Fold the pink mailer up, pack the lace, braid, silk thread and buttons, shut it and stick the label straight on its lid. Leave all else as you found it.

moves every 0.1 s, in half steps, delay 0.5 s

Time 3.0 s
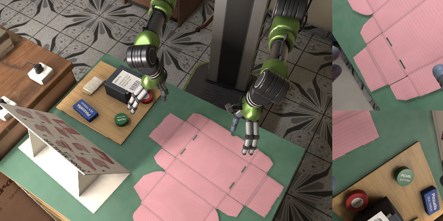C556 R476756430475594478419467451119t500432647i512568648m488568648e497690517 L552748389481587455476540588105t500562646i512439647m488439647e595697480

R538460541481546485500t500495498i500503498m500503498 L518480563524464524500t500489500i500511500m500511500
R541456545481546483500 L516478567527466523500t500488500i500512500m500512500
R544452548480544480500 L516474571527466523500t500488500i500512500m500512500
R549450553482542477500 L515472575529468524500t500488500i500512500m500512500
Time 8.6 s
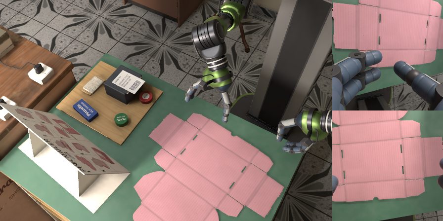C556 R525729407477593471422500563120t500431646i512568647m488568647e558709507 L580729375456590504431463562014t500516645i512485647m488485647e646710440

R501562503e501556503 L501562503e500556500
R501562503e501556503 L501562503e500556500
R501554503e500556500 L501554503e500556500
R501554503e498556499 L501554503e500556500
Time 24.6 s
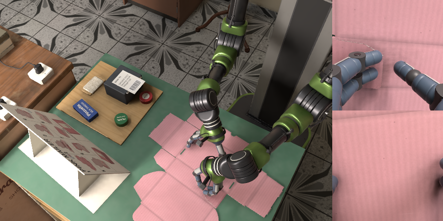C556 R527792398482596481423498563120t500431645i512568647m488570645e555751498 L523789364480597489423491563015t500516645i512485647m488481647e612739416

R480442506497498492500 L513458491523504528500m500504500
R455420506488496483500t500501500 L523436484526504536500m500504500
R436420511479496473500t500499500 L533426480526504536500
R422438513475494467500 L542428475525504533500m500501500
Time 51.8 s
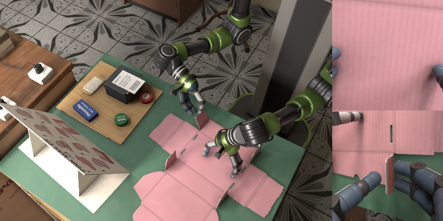C556 R520778435529580448431555547014t500484645i512515647m488515647e563753518 L539792388485596478422502562109t500562645i512438647m488434645e632751436

R510490487
R516486483500502504500
R519486482500500504500
R525486478502500505500
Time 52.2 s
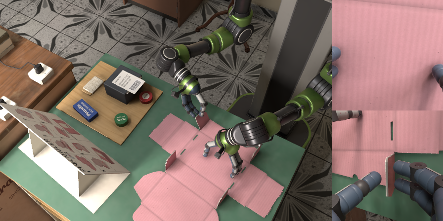C556 R521779435529581448431555547014t500484645i512515647m488515647e564753518 L539792388485596478422502562109t500562645i512438647m488434645e632751437

R529488476502502505500
R533490471503502508500
R536494468502502510500
R540498465503502512500
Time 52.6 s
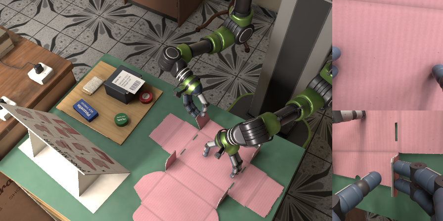C556 R523778433527581448430554548014t500484645i512515647m488515647e565753519 L539792388485596478422502562109t500562645i512438647m488434645e632751437

R543506462506504516500
R543514462510504518500
R543522462511504520500
R541528463512504521500
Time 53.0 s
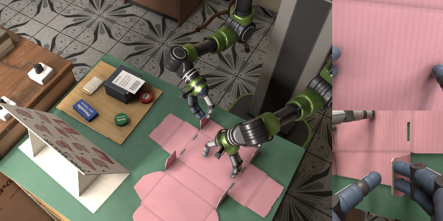C556 R528776429524583449429550549014t500484645i512515647m488515647e566753520 L539792388485596478422502562109t500562645i512438647m488434645e632751437

R540534465513506524500
R536542470514506526500
R532548473517506530500
R526552477519506531500
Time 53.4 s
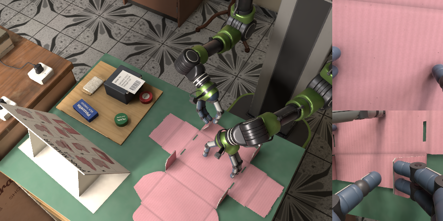C556 R534777424515586452426542552014t500484645i512515647m488515647e568753523 L539792388485596478422502562109t500562645i512438647m488434645e632751436

R520552480519506531500
R513538486514506522500
hold
hold
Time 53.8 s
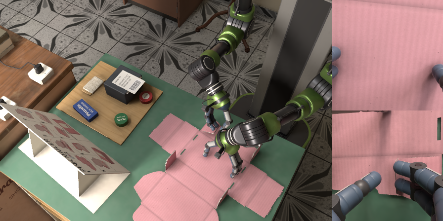C556 R540782419502591459423527557014t500484645i512515647m488515647e567753525 L539792388485596478422502562109t500562645i512438647m488434645e632751436

hold
Rm500499502
hold
R498500499495498491500
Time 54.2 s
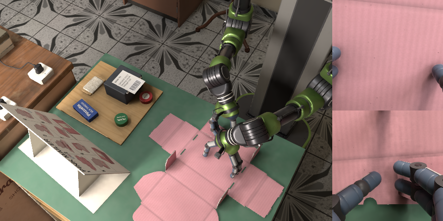C556 R543789417486594468422510561014t500484645i512515647m488515646e566753525 L539792388484596478422502562109t500562645i512438647m488434645e632751436

R492480503488494479500
R484458510481492469500
R475438517477492463500
R468430523477494463500
R459432528480494467500
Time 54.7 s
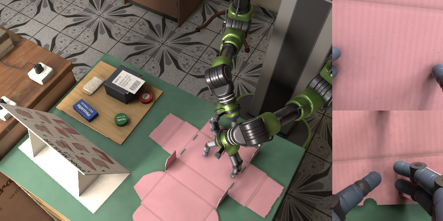C556 R543789417485594469422508562014t500484645i512515647m488515646e565753524 L539792388484596478422502562109t500562645i512438647m488434645e632751436

R456444530482494472500m500500499
R453458531486494478500
R455470532490496482500
R455476532494496484500m500501500
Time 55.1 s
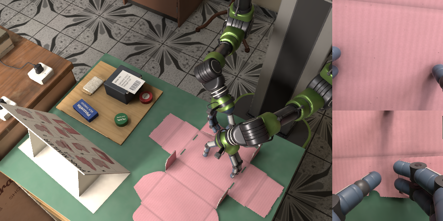C556 R541782418501592460422526557014t500484645i512515647m488515647e567753525 L539792388485596478422502562109t500562645i512438647m488434645e632751436

R462482527495498487500
hold
hold
hold
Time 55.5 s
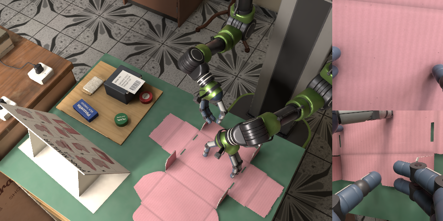C556 R535773424516586451426543551014t500484645i512515647m488514647e568753523 L539792388485596478422502562109t500562645i512438647m488434645e632751436

hold
R499504502507502514500t500496500i500504500m500504500
R502508505513506525500t500488500i500512500m500512500
R504508511517508536500
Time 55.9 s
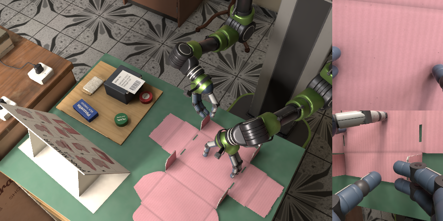C556 R530770428522583449428550549014t500484645i512515647m488515647e566753521 L539792388485596478422502562109t500562645i512438647m488434645e632751436

R504510511519510541500
R503510512520510542500
R503510512520510542500
R504512511519510541500
R505516509517508541500
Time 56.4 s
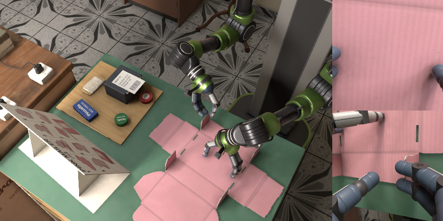C556 R530770428517585451426544551023t500479645i512519647m488519647e567753521 L539792388485596478422502562109t500562645i512438647m488434645e632751436

R507530503512506532500
R507544499509504519500
R506556496505502509500
R504556495
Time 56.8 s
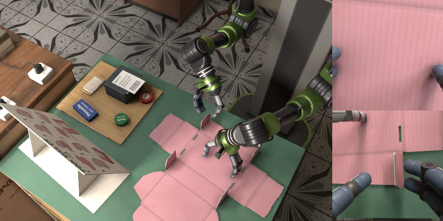C556 R530772431495591460422521559038t500472645i512527647m488527647e570753526 L539792388485596478422502562109t500562645i512438647m488434645e632751436

R502542496
hold
hold
hold
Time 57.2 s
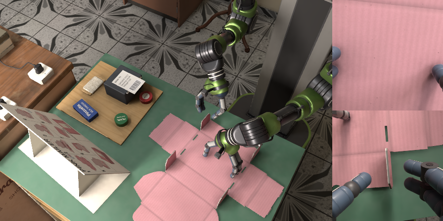C556 R531776432476591468422502563038t500472645i512527647m488527647e571752532 L539792388485596478422502562109t500562645i512438647m488434645e632751436

hold
R499502497t500504500i500496500m500496500
Rt500505500i500495500m500495500
Rt500505500i500495500m500495500
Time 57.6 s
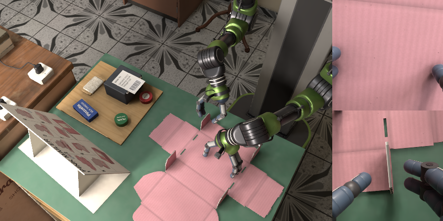C556 R531783432474591468422500563038t500472645i512527647m488527647e572751534 L539792388485596478422502562109t500562645i512438647m488434645e632751436

Rt500505500i500495500m500495500
Rt500505500i500495500m500495500
Rt500505500i500495500m500495500
Rt500505500i500495500m500495500
Rt500505500i500495500m500495500
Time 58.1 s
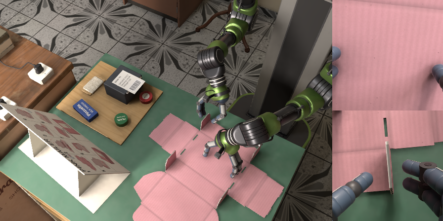C556 R531783432474591468422500563032t500475645i512524647m488524647e572751534 L539792388485596478422502562109t500562645i512438647m488434645e632751436

Rt500505500i500495500m500495500
Rt500505500i500495500m500495500
Rt500505500i500495500m500495500
Rt500505500i500495500m500495500
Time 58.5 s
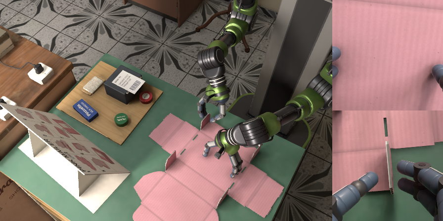C556 R531783432474591468422500563021t500481645i512519647m488518647e572751534 L539792388485596478422502562109t500562645i512438647m488434645e632751436

Rt500505500i500494500m500495500
Rt500505500i500494500m500494500
Rt500503498i500497498m500497498
Rt500509495i500494496m500493496
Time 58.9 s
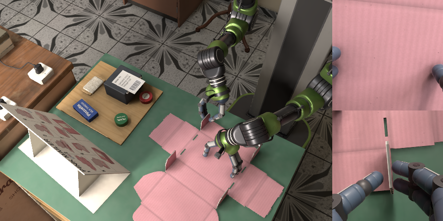C556 R531783432474591468422500563009t500487645i512513647m488513647e572751534 L539792388485596478422502562109t500562645i512438647m488434645e632751436

Rt500515492i500490494m500489494
Rt500515492i500489494m500488494
Ri500489495
Rm500488495
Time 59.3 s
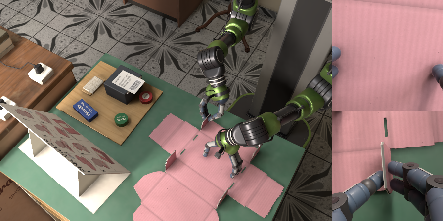C556 R531783432474591468422500563000t500491646i512508648m488509648e572751534 L539792388485596478422502562109t500562645i512438647m488434645e632751436

hold
hold
hold
hold
